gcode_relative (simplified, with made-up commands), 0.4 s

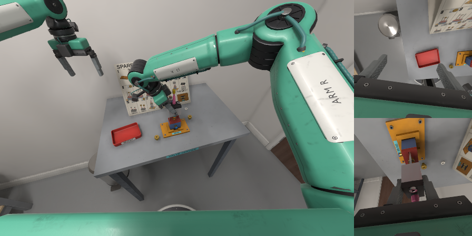R 559 21 162, 15 -48 -87, 96 29 0, 40. L 625 378 302, 0 0 -100, 0 -100 0, 110. Camera 137 1 529, 69 -1 -72, -1 -100 0

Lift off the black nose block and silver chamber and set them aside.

T1 G91 G1 X-3.2 Y-1.2 Z40.5 A0.0 B0.0 C0.0 S29.9
